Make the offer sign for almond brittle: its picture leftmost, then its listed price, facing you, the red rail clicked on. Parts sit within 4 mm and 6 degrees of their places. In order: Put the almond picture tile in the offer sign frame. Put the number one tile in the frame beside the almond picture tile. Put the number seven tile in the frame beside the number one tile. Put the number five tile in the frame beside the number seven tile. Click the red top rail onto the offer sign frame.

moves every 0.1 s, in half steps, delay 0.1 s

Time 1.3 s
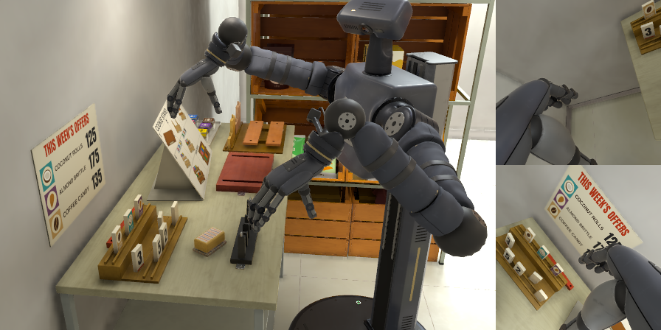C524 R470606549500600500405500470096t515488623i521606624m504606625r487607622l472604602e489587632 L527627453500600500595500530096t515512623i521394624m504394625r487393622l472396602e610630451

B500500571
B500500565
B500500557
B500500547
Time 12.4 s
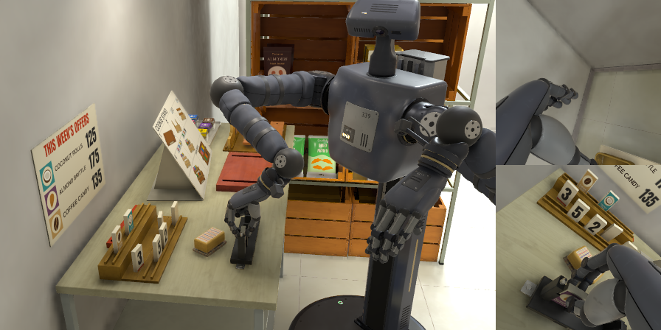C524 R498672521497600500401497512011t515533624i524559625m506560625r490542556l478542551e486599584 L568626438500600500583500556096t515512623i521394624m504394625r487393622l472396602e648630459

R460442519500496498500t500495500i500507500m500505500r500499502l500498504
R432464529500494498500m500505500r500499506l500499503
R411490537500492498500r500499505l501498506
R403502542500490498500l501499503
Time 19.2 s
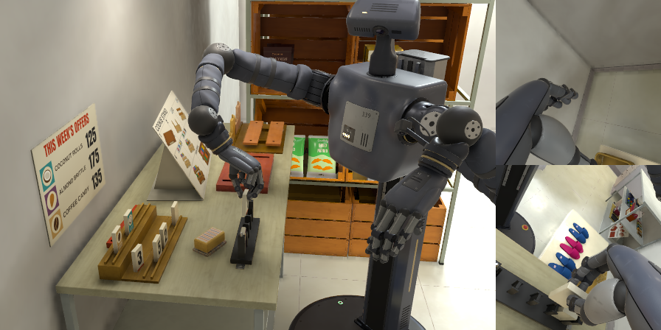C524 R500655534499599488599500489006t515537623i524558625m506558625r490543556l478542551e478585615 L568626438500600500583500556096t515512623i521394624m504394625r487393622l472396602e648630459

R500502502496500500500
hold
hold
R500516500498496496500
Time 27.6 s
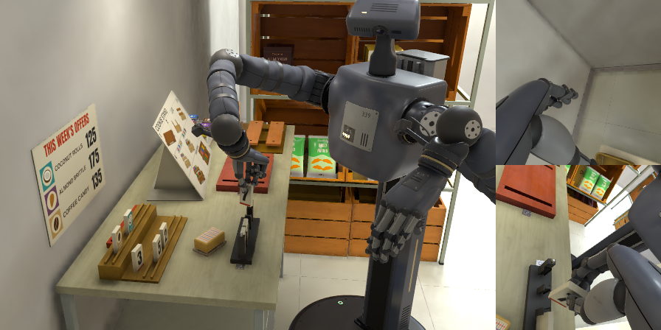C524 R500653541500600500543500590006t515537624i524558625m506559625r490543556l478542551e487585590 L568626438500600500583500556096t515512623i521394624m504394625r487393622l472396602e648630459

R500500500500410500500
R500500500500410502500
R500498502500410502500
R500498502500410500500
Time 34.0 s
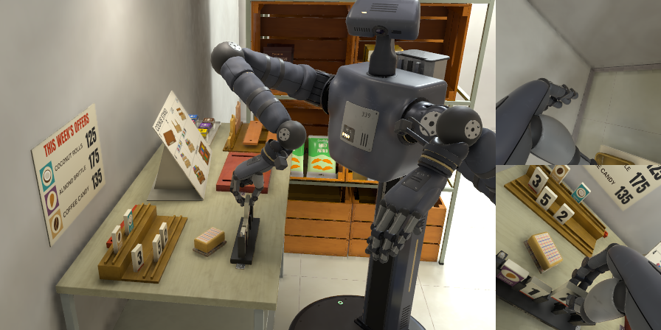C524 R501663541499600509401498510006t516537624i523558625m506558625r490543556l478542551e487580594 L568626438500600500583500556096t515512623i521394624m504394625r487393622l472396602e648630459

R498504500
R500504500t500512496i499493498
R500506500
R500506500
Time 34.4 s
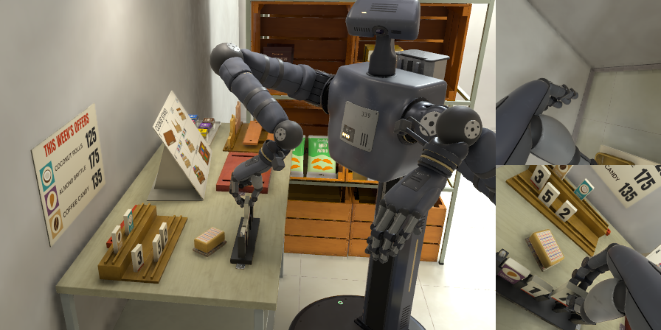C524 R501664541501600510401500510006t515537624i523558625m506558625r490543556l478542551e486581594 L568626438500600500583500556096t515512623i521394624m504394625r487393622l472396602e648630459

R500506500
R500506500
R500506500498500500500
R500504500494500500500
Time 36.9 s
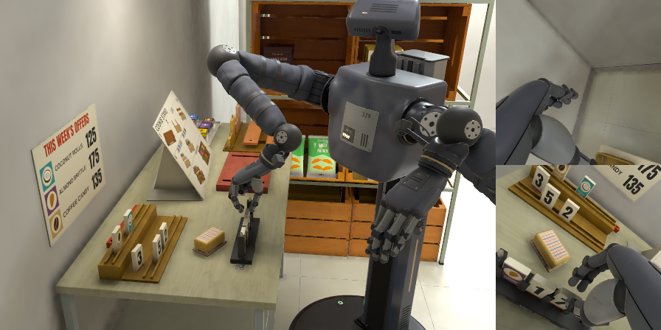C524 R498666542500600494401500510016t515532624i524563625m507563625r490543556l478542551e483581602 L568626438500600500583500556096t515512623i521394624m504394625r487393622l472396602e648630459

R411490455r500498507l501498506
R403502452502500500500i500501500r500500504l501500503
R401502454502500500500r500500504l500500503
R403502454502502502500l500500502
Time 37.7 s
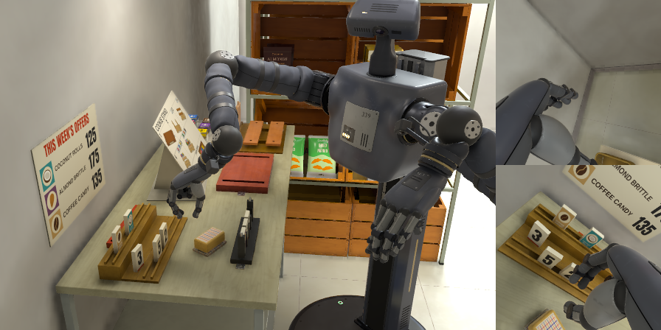C524 R458663522500600499401500511024t515527624i523566625m507566625r490541565l478540558e482590596 L568626438500600500583500556096t515512623i521394624m504394625r487393622l472396602e648630459

R423518461502500502500
R452528475l501499501
R480532488
R496522498
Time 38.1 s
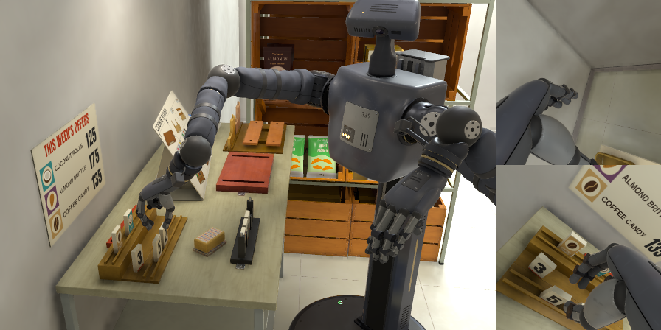C524 R444668515501600500401501511024t515527624i524566625m507566625r490540566l479539560e484597589 L568626438500600500583500556096t515512623i521394624m504394625r487393622l472396602e648630459

R500508500
hold
hold
R500516500
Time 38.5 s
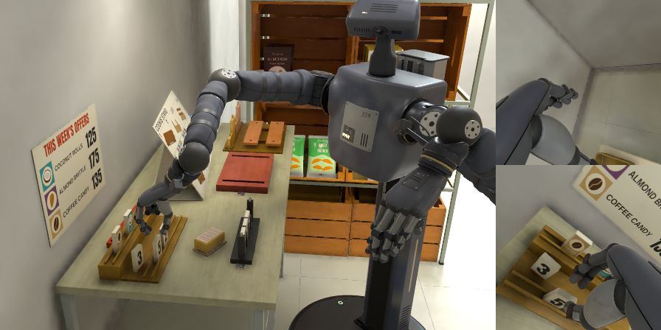C524 R444670515500600500401500511024t515527624i523566625m507566625r490540566l479539560e484598589 L568626438500600500583500556096t515512623i521394624m504394625r487393622l472396602e648630459

R500530500
R500534500
R500528500t500504500i500497500m500496500e496528500
R502520500t500505500i500491500
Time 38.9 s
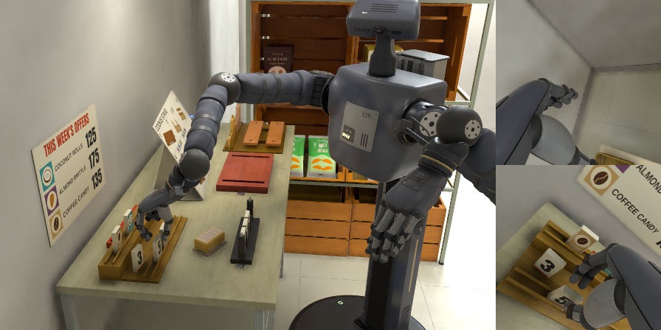C524 R444675515500600500401500511023t515527624i523566625m507566625r490540566l479539560e484602588 L568626438500600500583500556096t515512623i521394624m504394625r487393622l472396602e648630459

R500510502i500496500m500495500
Rt500504500i500495500m500495500
R500500500t500504500i500497500m500495500
Rt500504500
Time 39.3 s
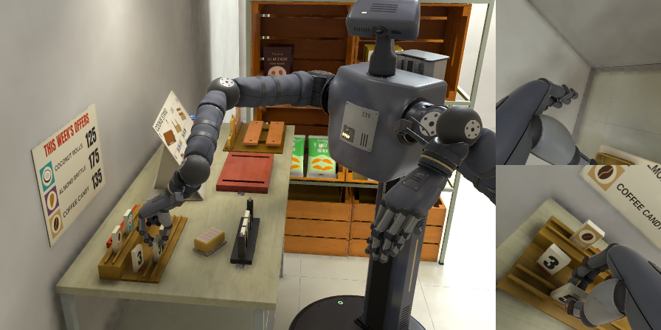C524 R444678515500600500401500511011t515533624i524559625m507559625r490540566l479539560e483604588 L568626438500600500583500556096t515512623i521394624m504394625r487393622l472396602e648630459

Rt500503499m500499499
Rt501508497i499497498m499497498r500500498l500501498
R500496500t501513495i499494497m499495497r500500497l500500497
R500478500m500494498l501500497
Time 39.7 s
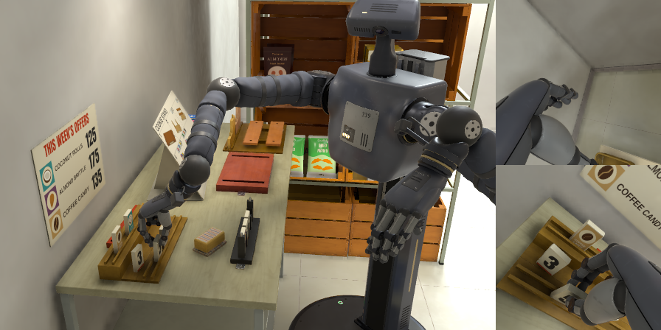C524 R444678515500600500401500511007t515535624i523558625m506558625r490540565l479539559e483604588 L568626438500600500583500556096t515512623i521394624m504394625r487393622l472396602e648630459

R502454502r500500497l501500497
R510430506r500500497
R520418514502500500500m499494497r500500497l500500498
R544434529504500500500r500500497l500500498
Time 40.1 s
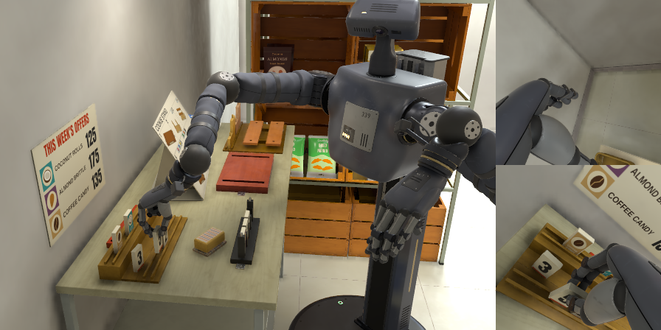C524 R445666515500600500401500511006t515536623i524557625m507558625r491540561l479539555e483595591 L568626438500600500583500556096t515512623i521394624m504394625r487393622l472396602e648630459

R569458543506500498500
R581476551506500498500r499501498l500501498
R585484555508500498500
R587488555508500498500
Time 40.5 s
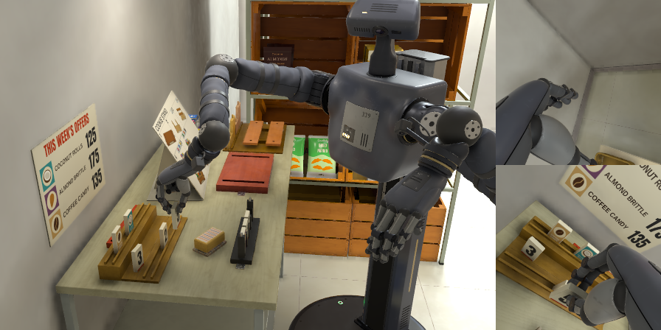C524 R460657525500600504401500511006t515536623i524557625m506558625r490540558l479540553e482587600 L568626438500600500583500556096t515512623i521394624m504394625r487393622l472396602e648630459

R587488553508500498500r500501499l500501499
R587488555508502498500
R587488555508500498500
R587490555508500498500r500501499l500501499e508474508
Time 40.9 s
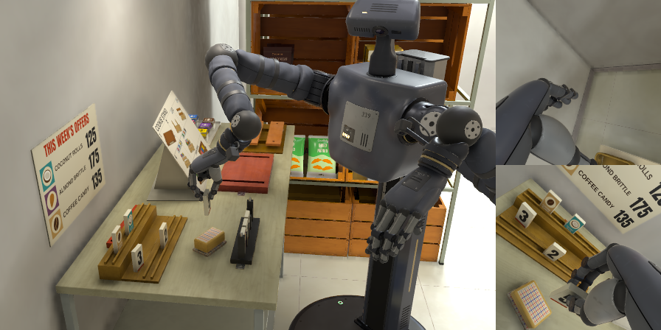C524 R479655537500600509401499511006t515536623i524557625m506558625r490541557l478541552e482581604 L568626438500600500583500556096t515512623i521394624m504394625r487393622l472396602e648630459

R587490553508500498500
R583492549508500498500
R573498543506500498500r500501499e522464490
R546514529e520470486
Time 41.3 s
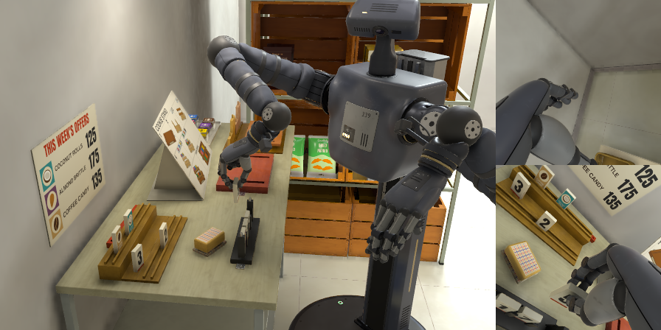C524 R497653549501599514401499511006t515536623i524557625m506558625r490542556l478542551e485575604 L568626438500600500583500556096t515512623i521394624m504394625r487393622l472396602e648630459

R522524514504502498500
R508518504
hold
hold
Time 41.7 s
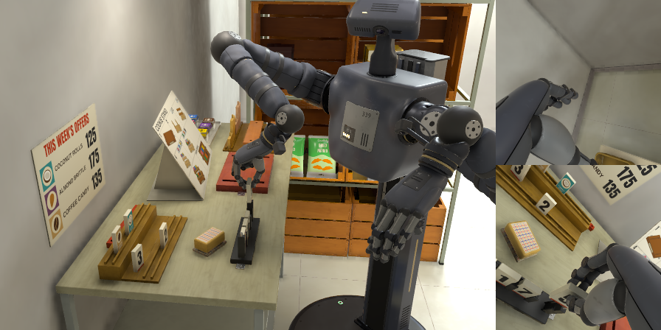C524 R502656552502599516401500511006t515536623i524557625m506558625r490543556l478542551e486575602 L568626438500600500583500556096t515512623i521394624m504394625r487393622l472396602e648630459

hold
R502518500502500504500
R500534498504500506500
R500536498
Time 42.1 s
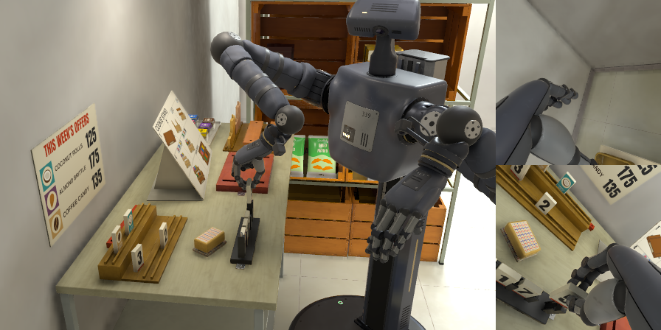C524 R502659552500599517401498511006t515536623i524557625m506558625r490543556l478542551e486576599 L568626438500600500583500556096t515512623i521394624m504394625r487393622l472396602e648630459

R500532500
R500524502500498502500
R500514502
R500508500
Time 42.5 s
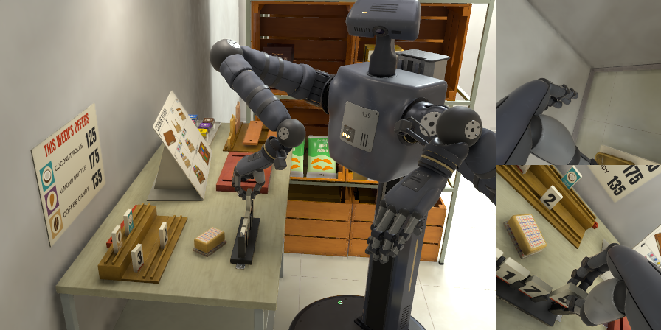C524 R502665552498598518401496511006t515536623i524557625m506558625r490543556l478542551e486579596 L568626438500600500583500556096t515512623i521394624m504394625r487393622l472396602e648630459

R500508498
R500506498496500500500
R502502498492500500500
R502502504488500500500
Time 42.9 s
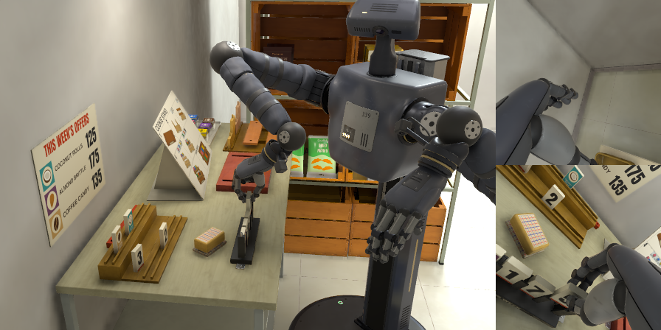C524 R502666551498599516401496511006t515536623i524557625m506557624r490543556l478542551e485580596 L568626438500600500583500556096t515512623i521394624m504394625r487393622l472396602e648630459

R500504508482500502500
R500510512482500502500
R502512512486500502500
R500508508492502500500
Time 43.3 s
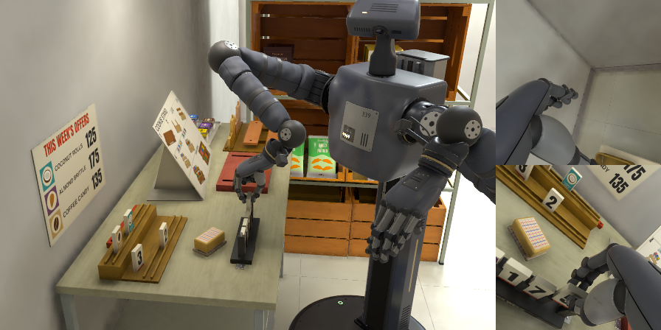C524 R502668553497600504401497511006t515536623i524557625m506557624r490543556l478542551e483581601 L568626438500600500583500556096t515512623i521394624m504394625r487393622l472396602e648630459

hold
R500500500500500500500
hold
R500502500
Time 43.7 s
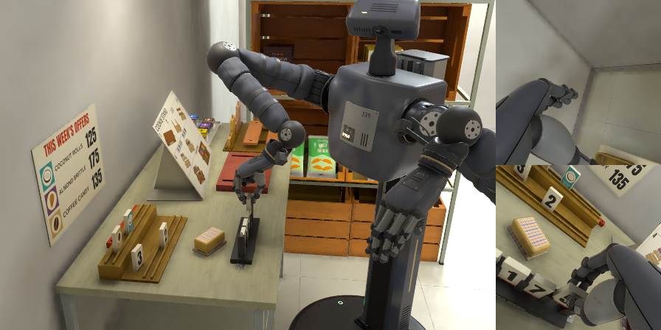C524 R502668553497600502401497512006t515536623i524557625m506557624r490543556l478542551e483581601 L568626438500600500583500556096t515512623i521394624m504394625r487393622l472396602e648630459

R500512500
R500522502
R500528502
R500530502
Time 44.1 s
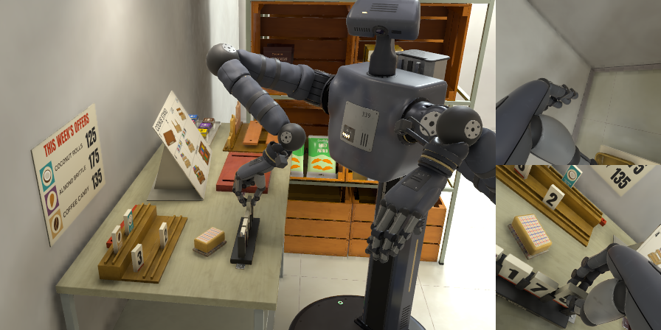C524 R502672553497600502401497512006t515536623i524557625m506557624r490543556l478542551e483584600 L568626438500600500583500556096t515512623i521394624m504394625r487393622l472396602e648630459

R500522502
R500514500t501508498i499495499m500496499
Rt500503499i500498499m500499499
R500496500t500499500i500501500m500501500
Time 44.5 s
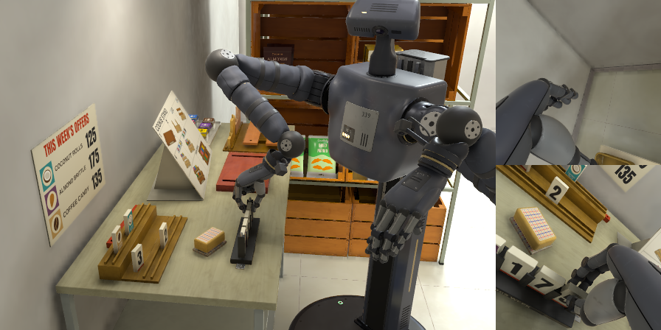C524 R502676553497600502401497512007t515536624i524557625m506558625r490543556l478542551e482587598 L568626438500600500583500556096t515512623i521394624m504394625r487393622l472396602e648630459

R502476500t500498500i500502500m500502500
R498454502t500497500i500503500m500503500
R482440506t500496500i500504500m500504500e505454540
R462436513t500495500i500505500m500505500r500500503l500498503
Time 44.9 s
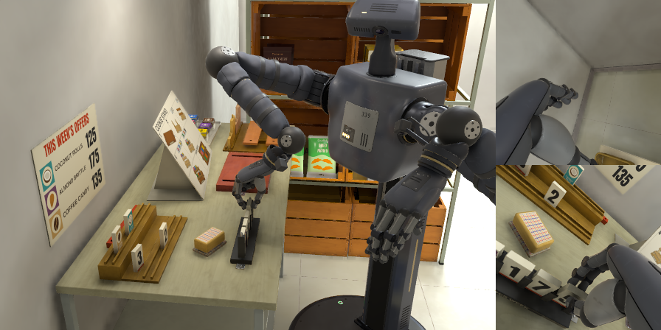C524 R501669553497600502401497512013t515533624i524560625m506561625r490543556l478542551e483580603 L568626438500600500583500556096t515512623i521394624m504394625r487393622l472396602e648630459

R434452519i500505500m500504500r500499503l500499503
R410474525m500503501r500498507l501498505
R400486530t500499501i500502501r500499503l501499503
R398488528t500495501i500504501m500505501r500500502
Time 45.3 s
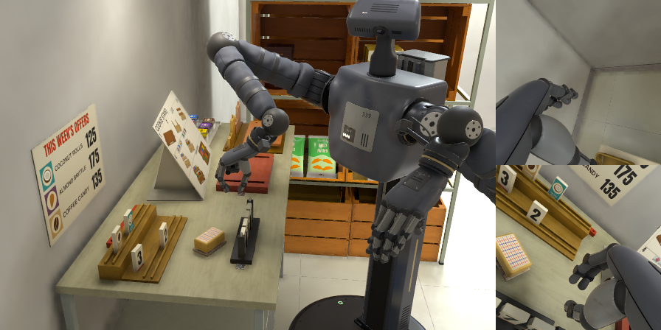C524 R485660558497600502401497512022t515528624i524566625m506566625r490541561l478540555e481577621 L568626438500600500583500556096t515512623i521394624m504394625r487393622l472396602e648630459

R400488528m500504500r500500502l500500502
R402490528502500502500
R402494528504502502500
R400498526504502502500r500500502l500500502e493530540
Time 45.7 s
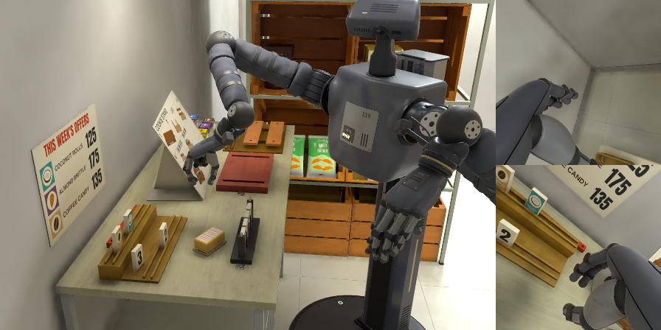C524 R464658564497600503401497512030t515524625i524569626m506570626r490541563l478540558e480580634 L568626438500600500583500556096t515512623i521394624m504394625r487393622l472396602e648630459

R400500528504502502500
R400500528504502504500r500500502
R400498528504502504500r500499501e492532518
R400500528506502502500e492532514
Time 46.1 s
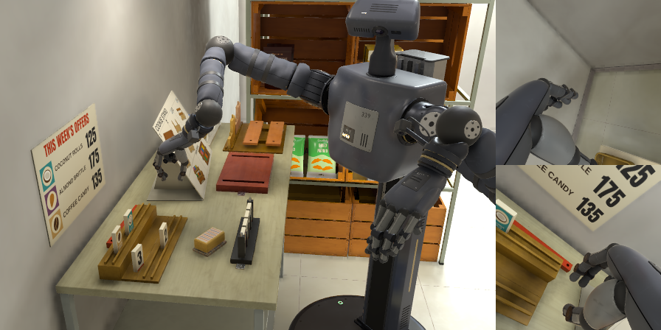C524 R441658570496600507401495513031t515524625i524569626m506570626r490541566l478540559e478587640 L568626438500600500583500556096t515512623i521394624m504394625r487393622l472396602e648630459

R402508528506502502500
R408514524504502504500
R430538517
R456562509502500502500
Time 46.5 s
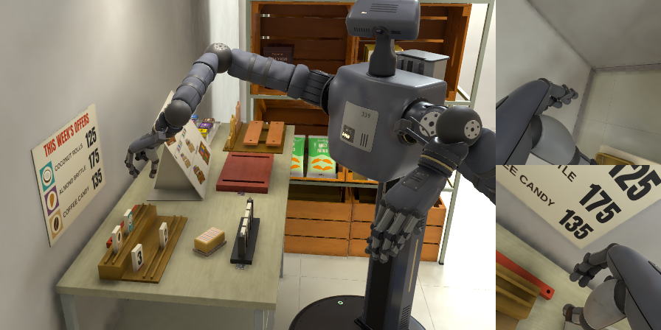C524 R421660576495599511401494515031t515524625i524569626m506570626r490540566l478540559e477592639 L568626438500600500583500556096t515512623i521394624m504394625r487393622l472396602e648630459

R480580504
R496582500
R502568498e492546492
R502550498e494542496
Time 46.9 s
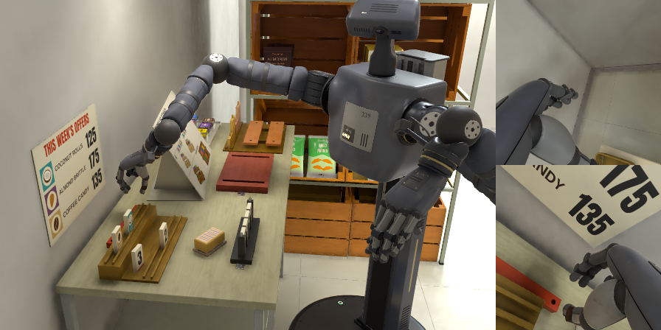C524 R417677577495599512401493514031t515524625i524569626m506570626r490540566l478540559e474601636 L568626438500600500583500556096t515512623i521394624m504394625r487393622l472396602e648630459

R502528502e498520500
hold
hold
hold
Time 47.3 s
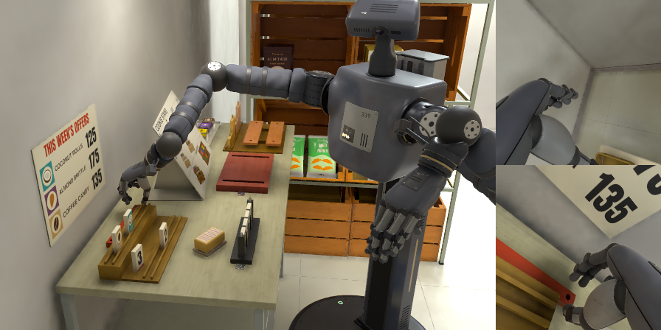C524 R417682577495599511401493514031t515524625i524569626m506570626r490540566l478540559e474603636 L568626438500600500583500556096t515512623i521394624m504394625r487393622l472396602e648630459

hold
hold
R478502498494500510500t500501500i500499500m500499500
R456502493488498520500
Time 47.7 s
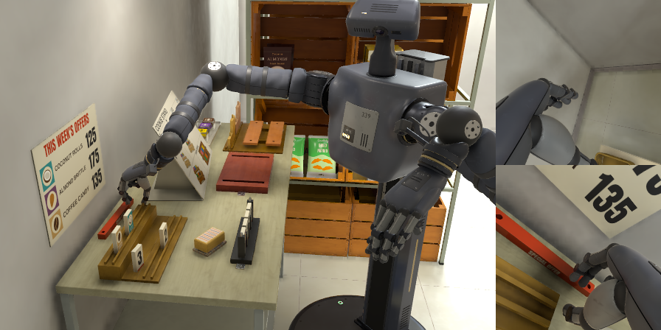C524 R416682576494599511401492514031t515524625i524569626m506570626r490540566l478540559e474604636 L568626438500600500583500556096t515512623i521394624m504394625r487393622l472396602e648630459

R452506479488498520500
R457506461490500518500
R471504450
R485502454
